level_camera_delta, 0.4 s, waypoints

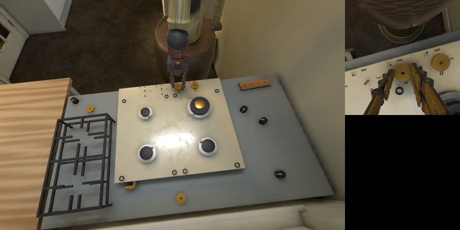R 5 672 492, 0 100 0, 99 0 -12, 38. Base. Camera 747, -3 91 42, 100 4 0

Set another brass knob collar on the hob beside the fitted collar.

R500506499500500500491 B500500500
